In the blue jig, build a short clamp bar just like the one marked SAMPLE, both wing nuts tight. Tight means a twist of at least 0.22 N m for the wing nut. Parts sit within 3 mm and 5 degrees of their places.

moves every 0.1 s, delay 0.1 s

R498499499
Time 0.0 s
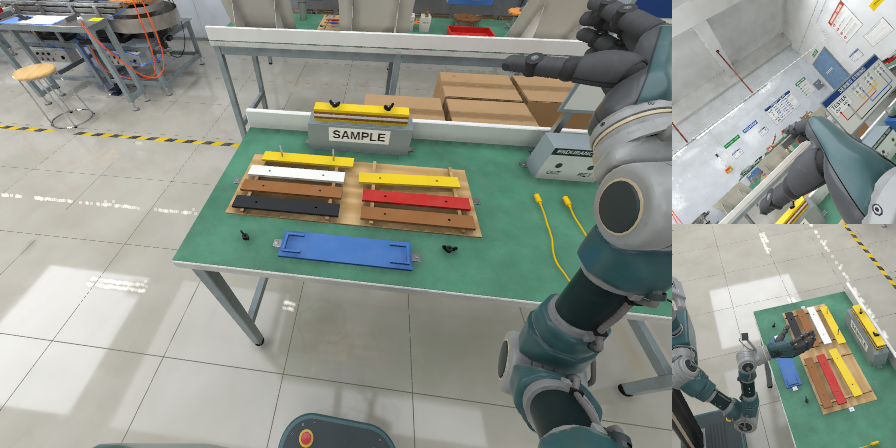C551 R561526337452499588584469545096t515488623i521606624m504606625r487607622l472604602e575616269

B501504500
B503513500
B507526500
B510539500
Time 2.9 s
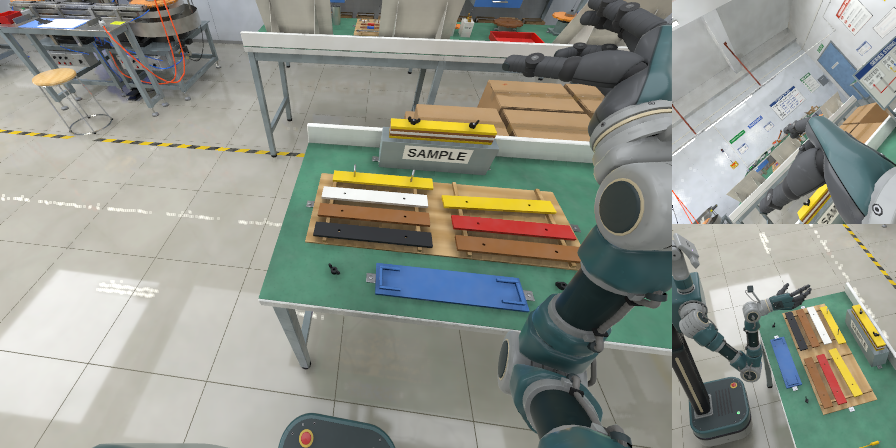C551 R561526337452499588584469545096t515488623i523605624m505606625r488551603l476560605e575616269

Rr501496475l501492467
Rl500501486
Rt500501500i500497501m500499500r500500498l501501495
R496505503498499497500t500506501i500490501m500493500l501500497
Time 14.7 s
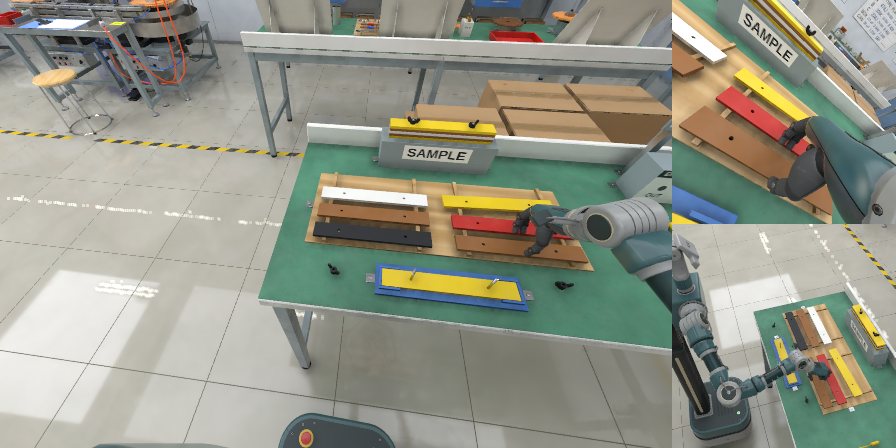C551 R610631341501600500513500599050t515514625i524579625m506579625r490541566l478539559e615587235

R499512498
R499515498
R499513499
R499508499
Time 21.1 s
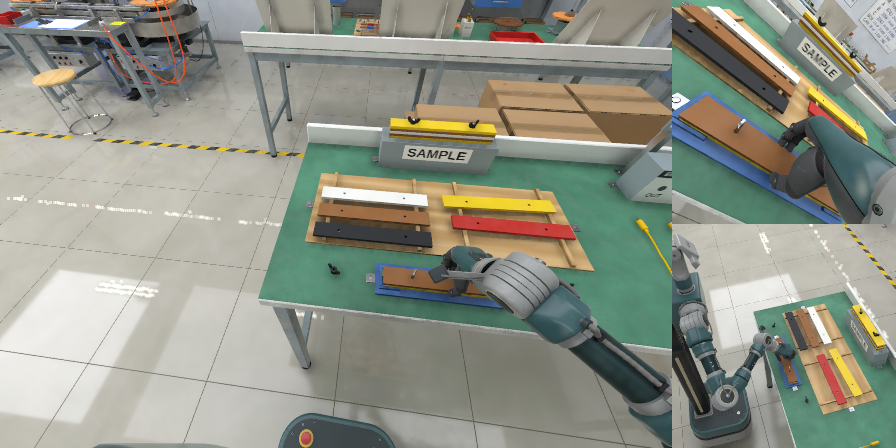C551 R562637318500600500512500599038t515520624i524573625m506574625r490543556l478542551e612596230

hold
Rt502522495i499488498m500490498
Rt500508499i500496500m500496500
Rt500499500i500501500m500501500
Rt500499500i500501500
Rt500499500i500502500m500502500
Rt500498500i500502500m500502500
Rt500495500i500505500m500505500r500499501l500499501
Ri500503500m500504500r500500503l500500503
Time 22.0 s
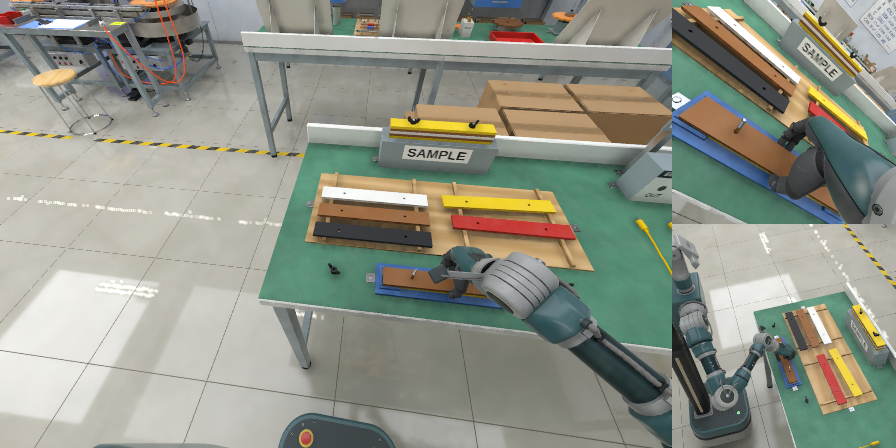C551 R562637318500600500512500599045t515517625i524577626m506577625r490543556l478542551e612596230

Rt500498500m500501500r500499505l501498505
Rr500497505l500499503
Rr500498505l501498505
Rr500499504
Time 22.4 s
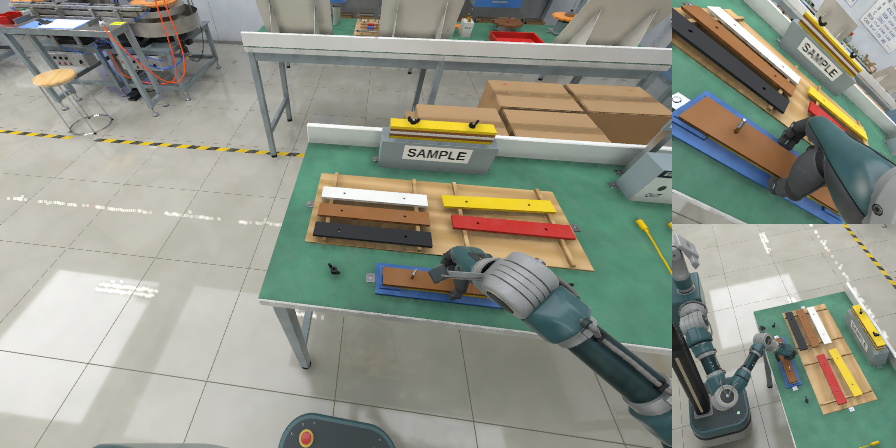C551 R562637318500600500512500599050t515514625i524579626m506579625r490541561l478540555e612596230

R499499499500500499500
Rr500500502
R498497500l500500501
R498488500
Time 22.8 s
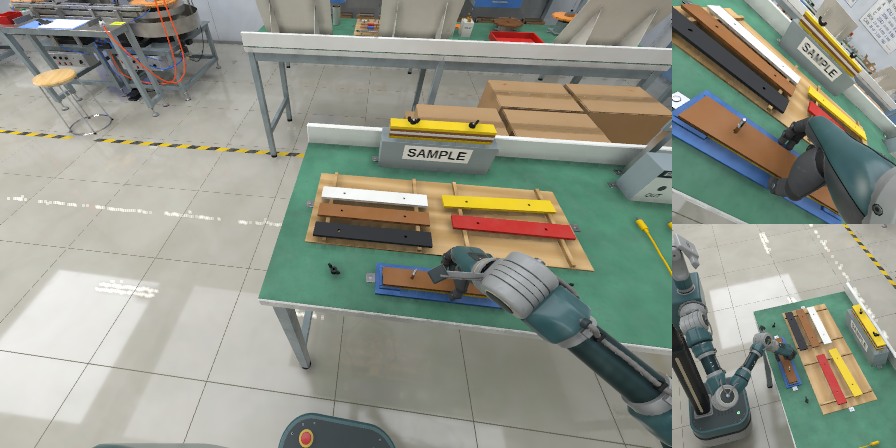C551 R562636318500600500512500599050t515514625i524579626m506579625r490540565l479539559e612596230

R498478501
R495468508
R489464518
R480475532
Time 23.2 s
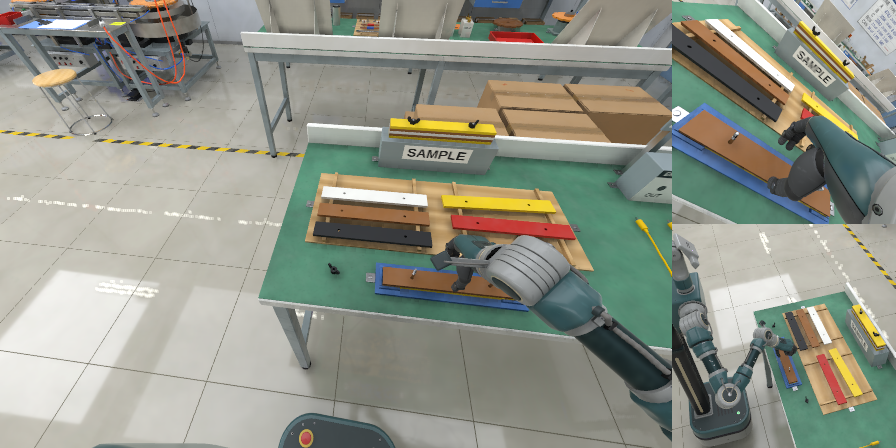C551 R561627321500600500512500599050t515514625i524579626m506579625r490540566l479539560e612595234

R474491543500499500500
R472501548
R472502549
R472503548
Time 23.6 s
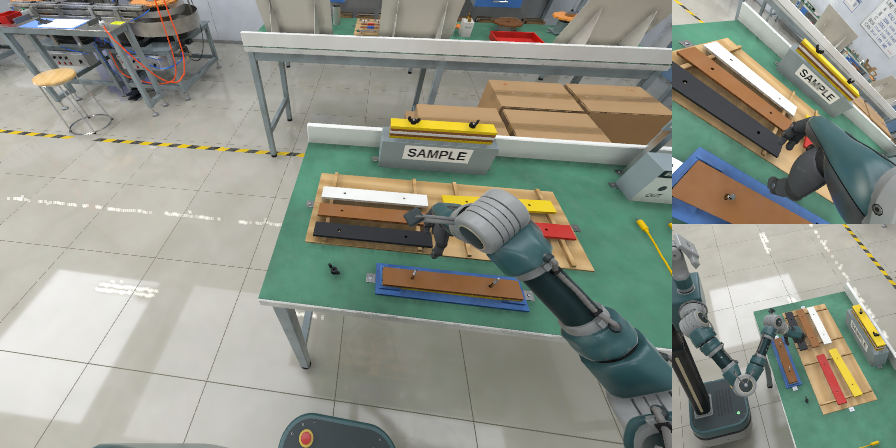C551 R551623338500600499512501599050t515514625i524579626m506579625r490540566l479539560e602602253

R472503548
R472503548e468499540
R472503549e468495538
R472504549501501499500
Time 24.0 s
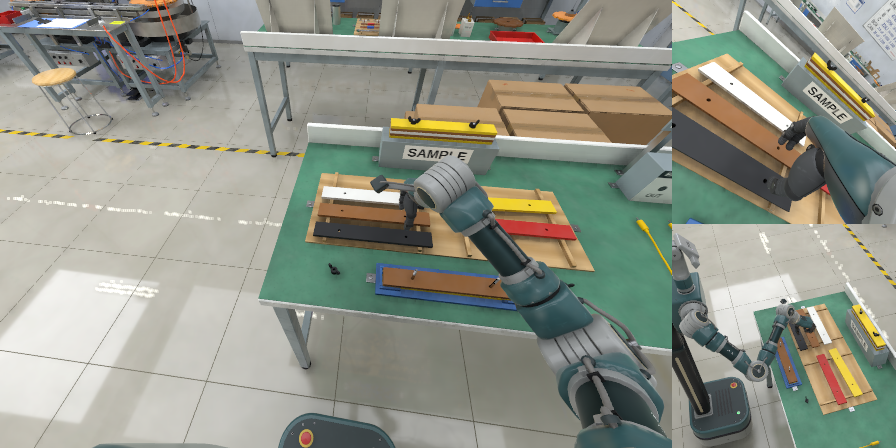C551 R540624358500600499512501599050t515514625i524579626m506579625r490540566l479539560e588604271

R473504548
R473504546
R476505543502500500500
R482509532
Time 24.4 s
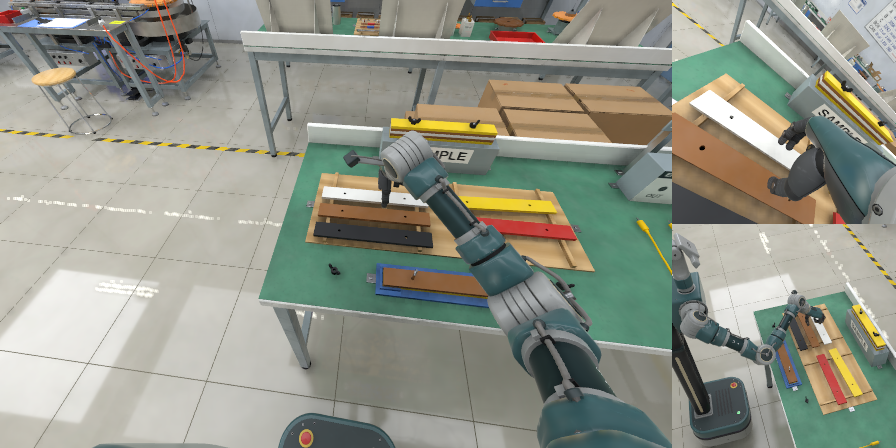C551 R529626378501600499512501599050t515514625i524579626m506579625r490540566l479539560e573601286

R490513520
R496510508
hold
R499500499
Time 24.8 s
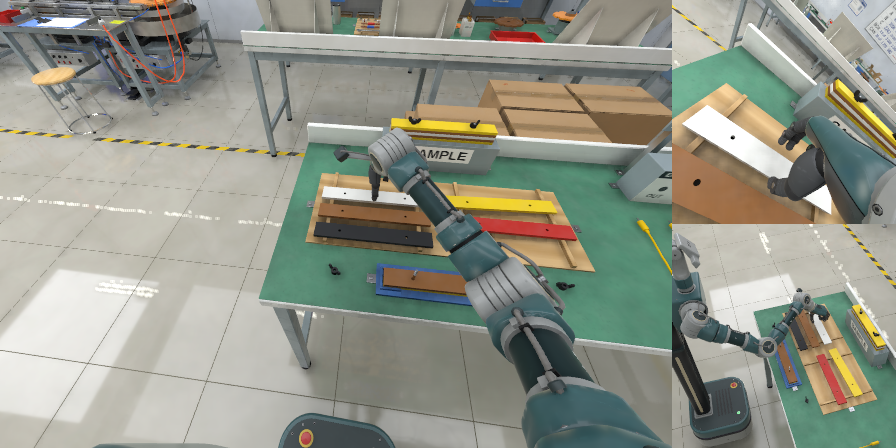C551 R525630385501600500512500599050t515514625i524579626m506579625r490540566l479539560e565599291

hold
R499501499
R500507499
R502514499501501500500
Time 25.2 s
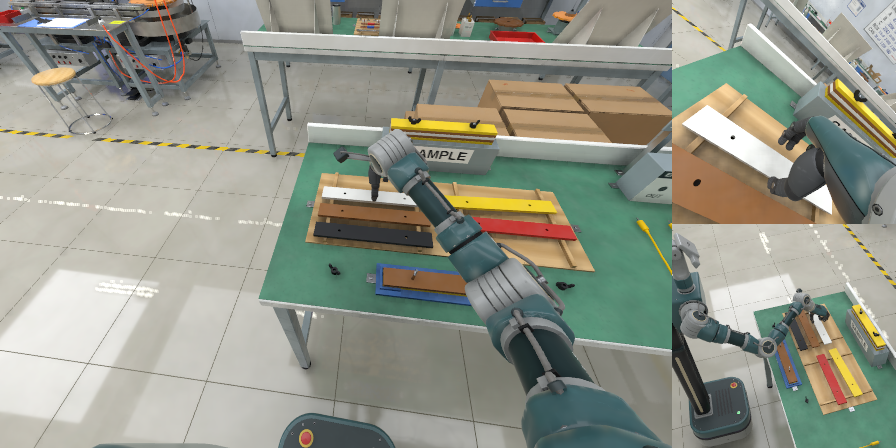C551 R525631385501600500512499599050t515514625i524579626m506579625r490540566l479539560e565599291

R502517499
R500515499
R499508500
hold
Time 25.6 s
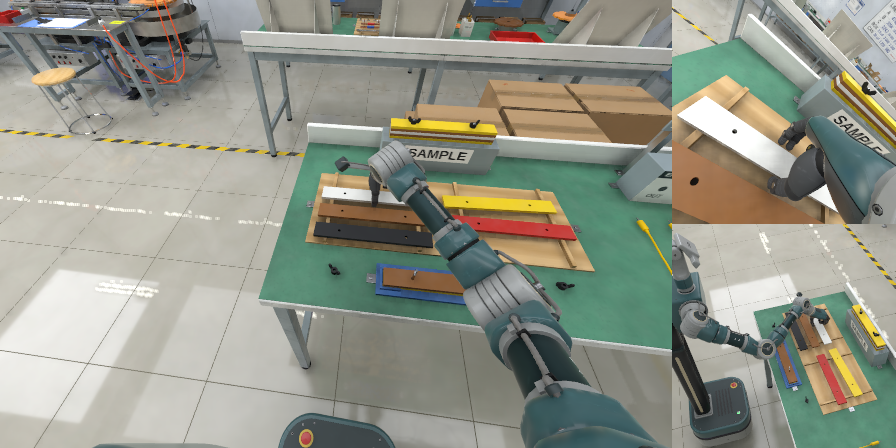C551 R526637385501600501513499599050t515514625i524579626m506579625r490540566l479539560e564601289

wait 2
Rt500506500i500494500m500494500
Rt500512500i500488500m500489500
Rt500512500i500487500m500488500
Rt500501499i499498499m500499499
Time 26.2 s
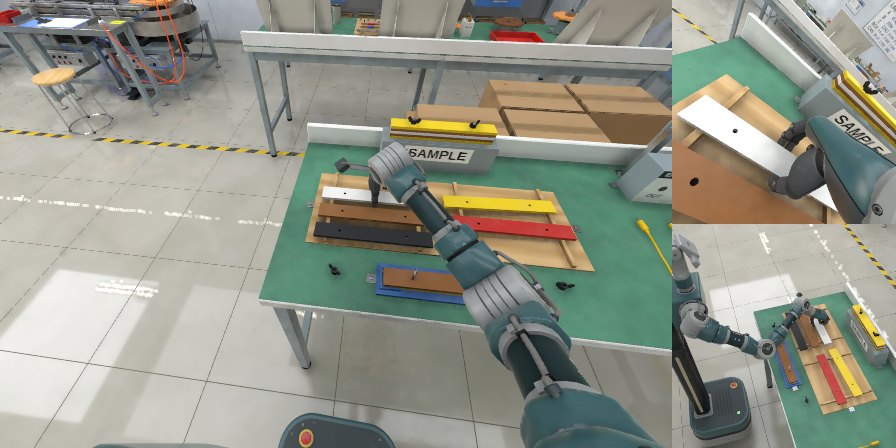C551 R526637386501600501513499599041t515518625i524574626m506574626r490540566l479539560e564602289

Rt501513497i499495498m500496498r500500499l500500499
Rt502525494i498491497m500492496r500500497l501500497
Rt503532491i498486496m500487495
Rt503530492r500500497l501501497
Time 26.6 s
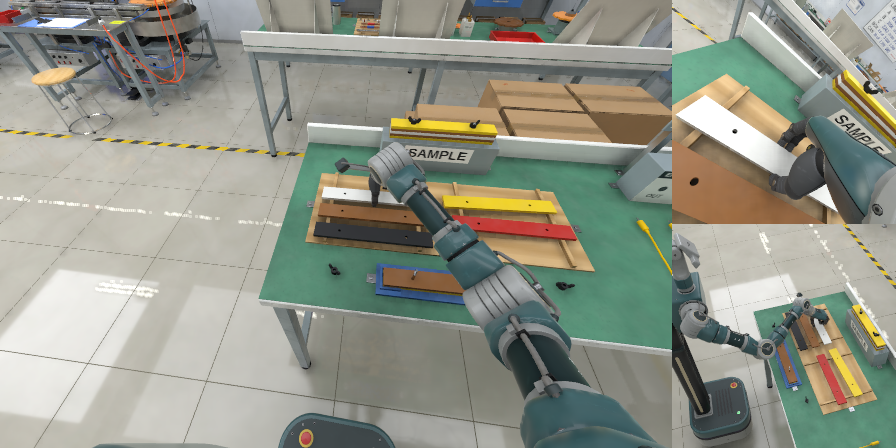C551 R526637385501600501513499599039t515519624i524573626m506573625r490540564l479539558e564602289

R499494498i498484496m499486495r500500497l501500497
R500486496m499486496l500500498
R505480488t503530491i499485497r500500497l500500498
R513480474e524500489
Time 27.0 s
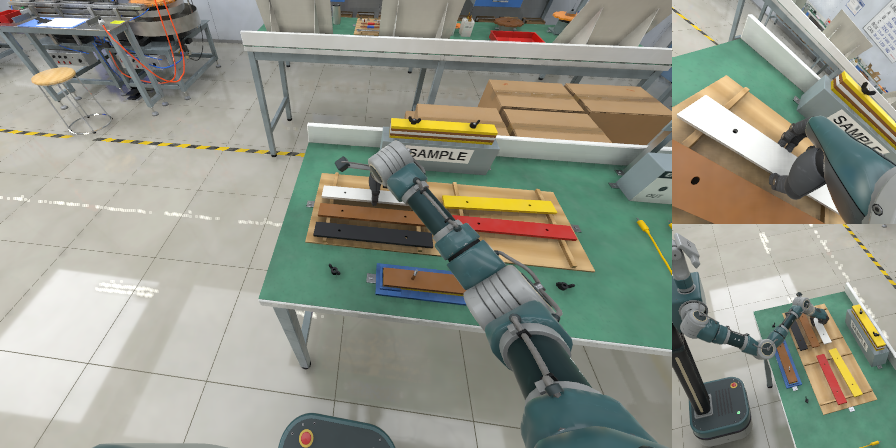C551 R526635385501600501513499599038t515519624i523572625m506572625r490540561l479539555e565601289

R520484462r500501497l500501498
R523488456
R523491454
R523491454i498484496r499501499l500501499
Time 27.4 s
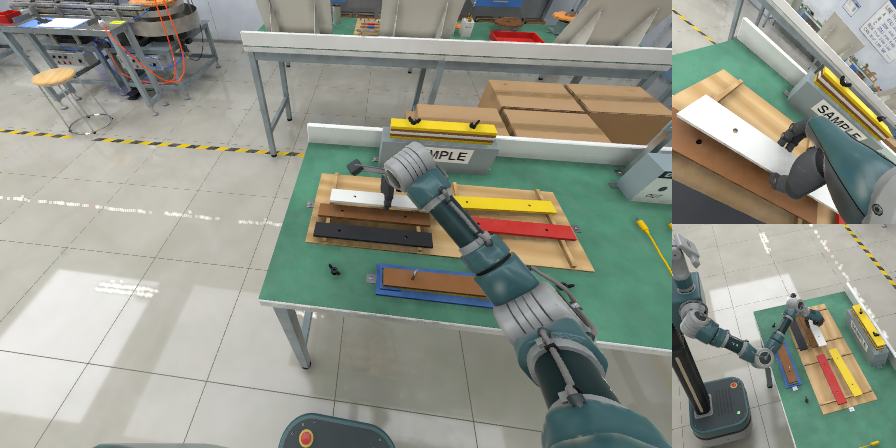C551 R533629372501600502513498599038t515520624i524573626m506573625r491541558l479540553e577603281

R524491454
R524490453
R524491453r500501499l500501499
R524491453e533492464
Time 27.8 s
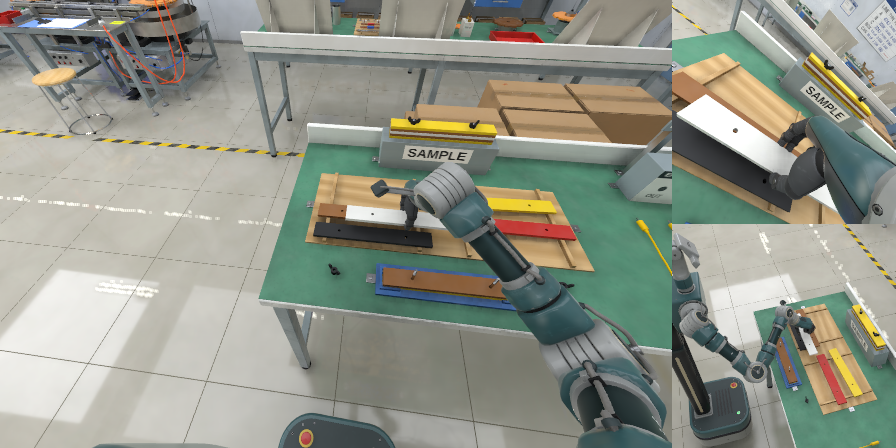C551 R543625353501600502513498599038t515520624i524573626m506573625r490542557l478541552e590605268

R524492454e533488462
R524494453
R524496454
R523498456
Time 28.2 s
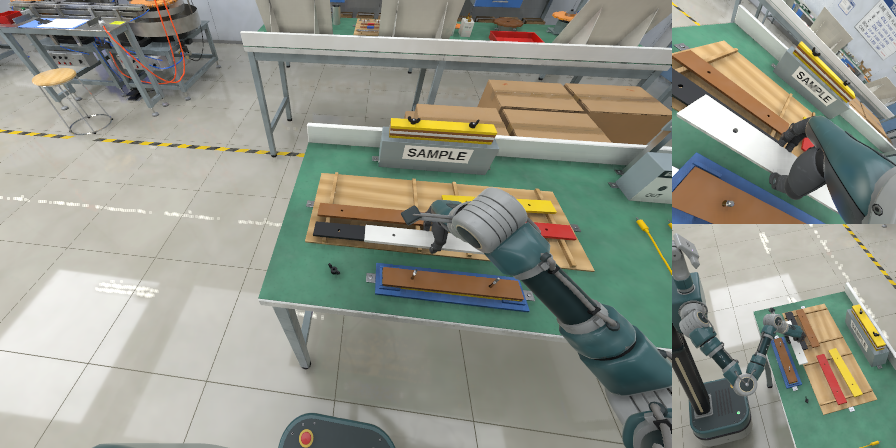C551 R553622334501600502513498599038t515520624i524573626m506573625r490543556l478542551e603601251

R519502464499500500500
R512507474
R506508486
hold
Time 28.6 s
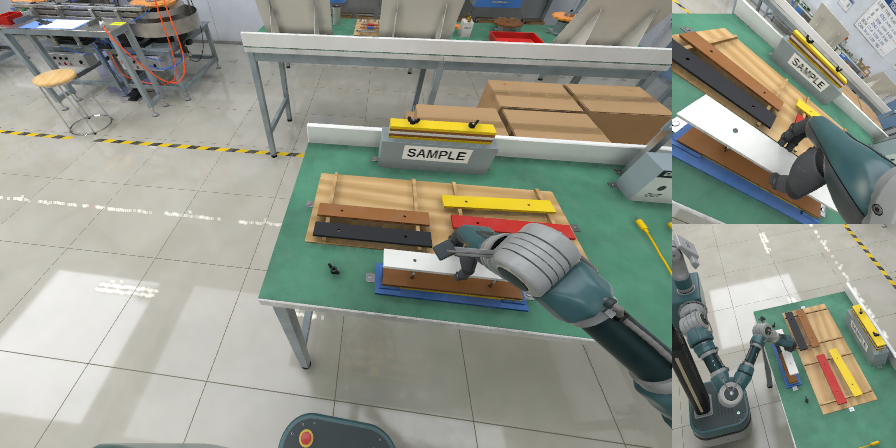C551 R561623320501600501513498599038t515520624i524573626m506573625r490543556l478542551e613593235

R500501499
R499500499
hold
R499500499
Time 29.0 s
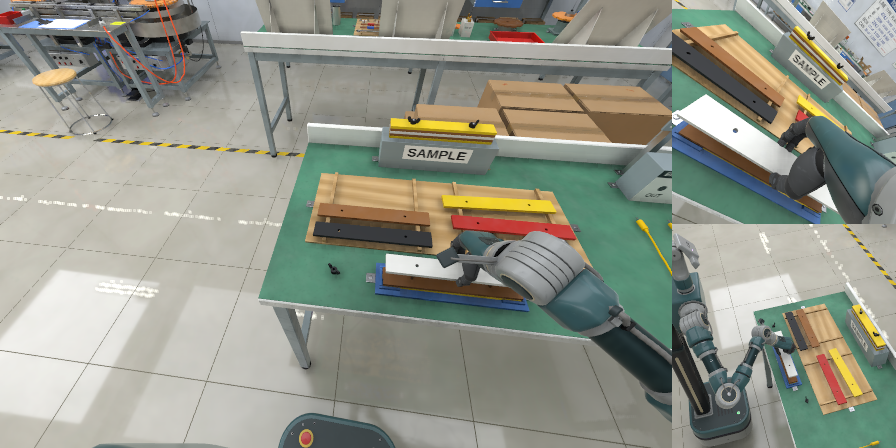C551 R562624318501600501513499599038t515520624i524573626m506573625r490543556l478542551e613592233

R499502499500500499500
R498505500498500499500
R498505500495500500500
R499503500498500500500
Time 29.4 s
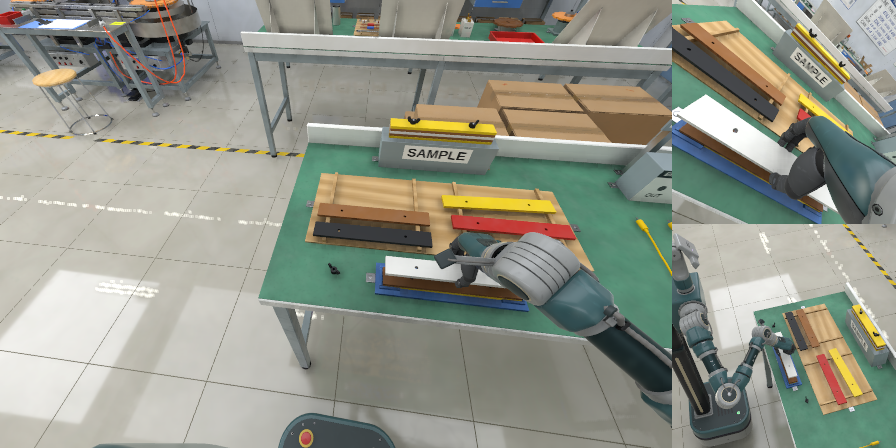C551 R562626318501600499513501599038t515520624i524573626m506573625r490543556l478542551e613593233

R499502499506500499500
R499501498508500499500
R499501498502500499500
R499501500497500500500
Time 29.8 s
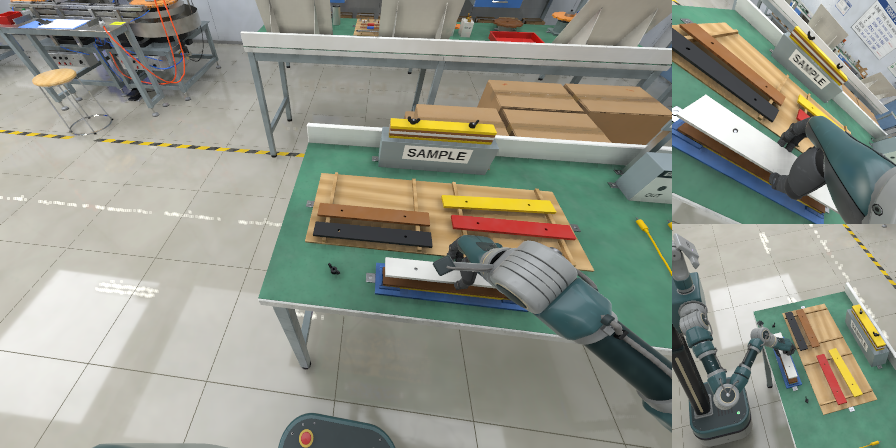C551 R562627318502600504513496599038t515520624i524573626m506573625r490543556l478542551e613593232

R498501501
hold
hold
hold
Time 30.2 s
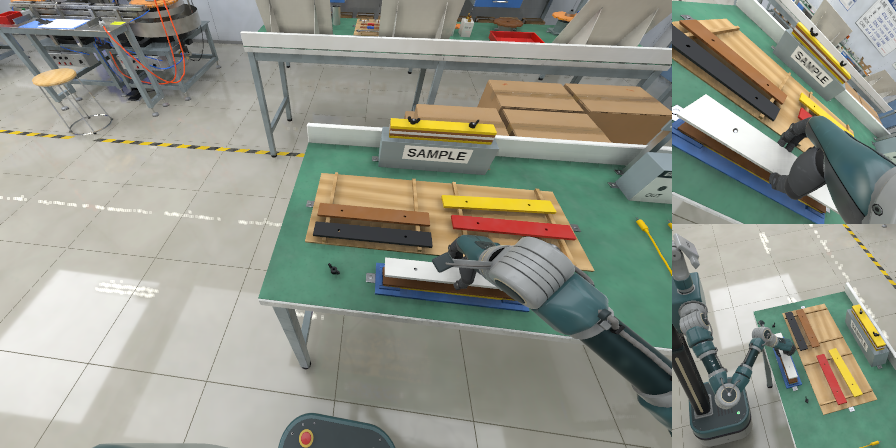C551 R562627318502600501513499599038t515520624i524573626m506573625r490543556l478542551e613594233

hold
R499504499
R499509499
R499509500497500500500
R498505500496500500500
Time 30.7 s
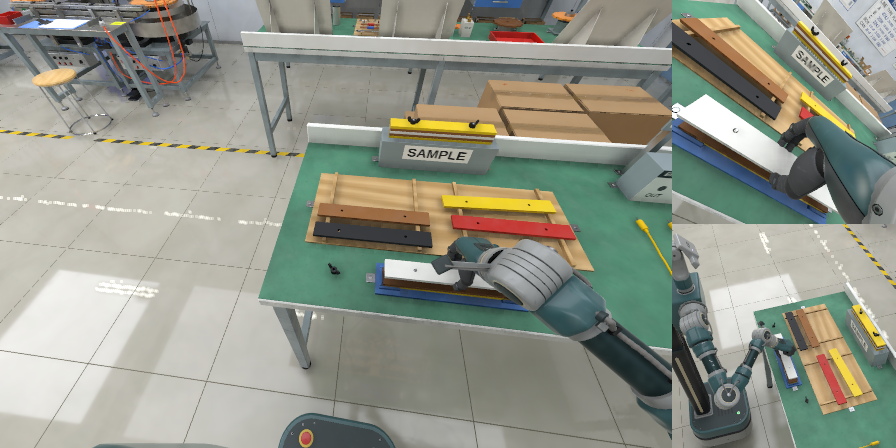C551 R562629318502600501513499599038t515520624i524573626m506573625r490543556l478542551e613594232

R499502500501500500500
R500502498508500499500
R500505498505500499500
R498509499499500500500
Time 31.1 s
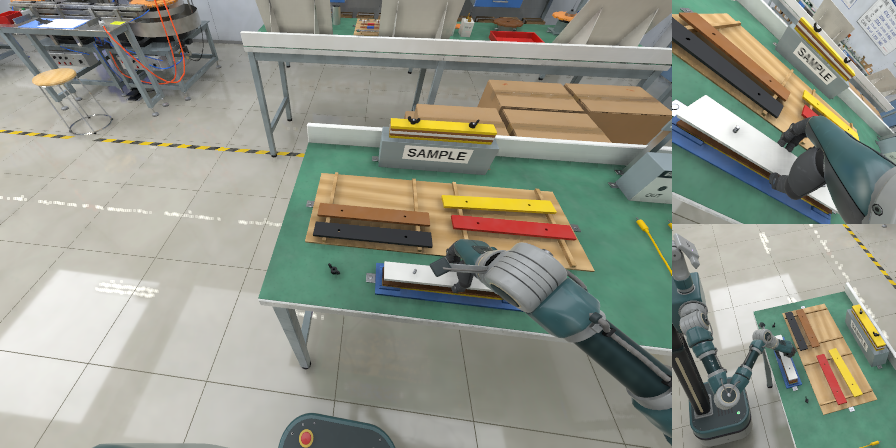C551 R562631318502600502513497599038t515520624i524573626m506573625r490543556l478542551e612595231

R498510501
R498506500498500500500
R499502499
R499500499500500500500
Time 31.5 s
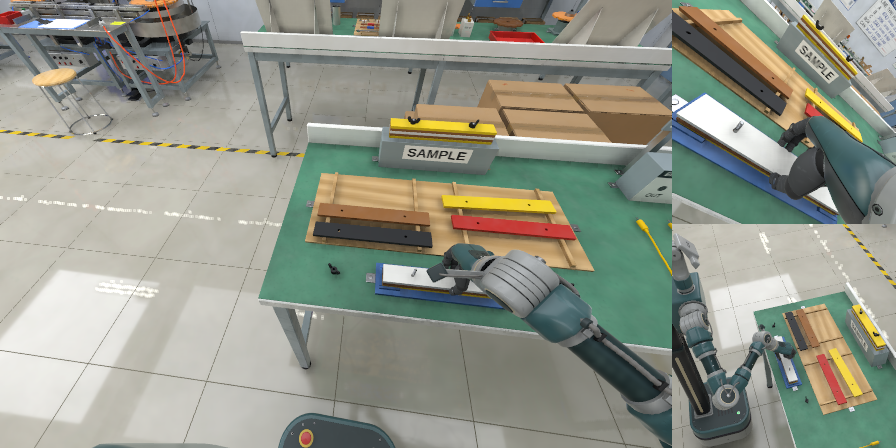C551 R562635318502600501513499599038t515520624i524573626m506573625r490543556l478542551e612596231

hold
hold
Rt502522495i499488498m500489497
Rt500508499i500496499m500496499
R499499499t500499500i500501500m500501500
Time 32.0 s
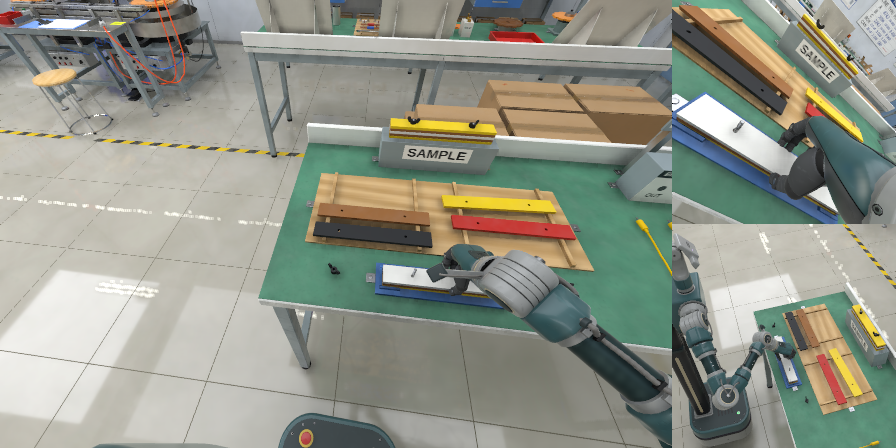C551 R562635318502600501513499599038t515520624i524573626m506573625r490543556l478542551e612596231

Rt500499500i500501500m500501500
Rt500499500i500502500m500502500
Rt500498500i500502500m500502500
Rt500495500i500505500m500505500r500499501l500499501
Rt500496500i499504500r500497503l500500503
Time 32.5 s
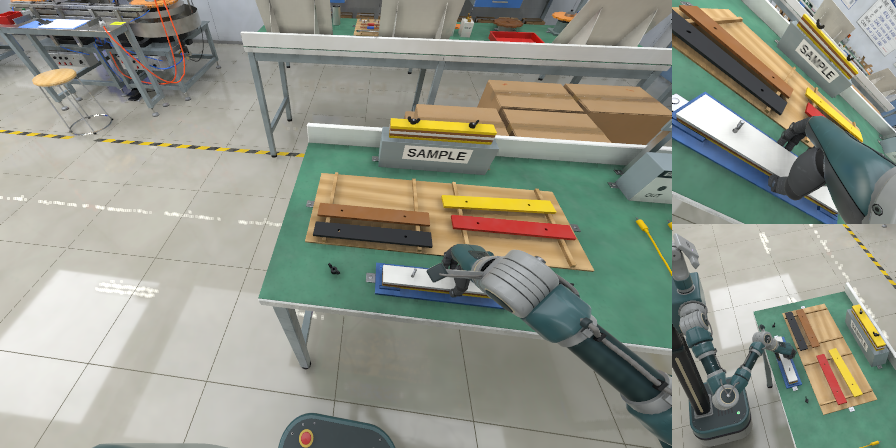C551 R562635318502600501513499599045t515516625i524576626m506576626r490543556l478542551e612596231

Rt500498500m500502500r500498506l500499504
Rt500501500l501497504
Rr500500503l501498505
Rr500500502
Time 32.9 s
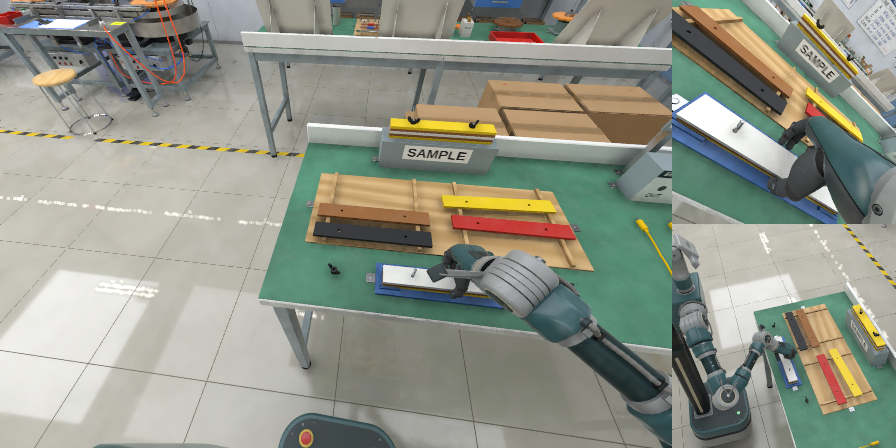C551 R562635318502600501513499599050t515514625i524579626m506579626r490540562l478539556e612596231

R499499500500500499500r500500502
Rr500500502l500500502
R499497499r500500502
R499489499r500500502
